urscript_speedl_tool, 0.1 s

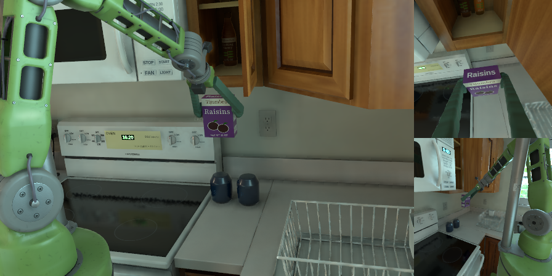R 11 322 1279, 22 67 71, 96 0 -29, 108. Camera 738, -2 31 95, 100 8 0

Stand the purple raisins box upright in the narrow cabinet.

speedl(in_tool([0.202, -0.006, -0.103, -0.01, -0.06, 0.04]), a=5)
rq_move(83)
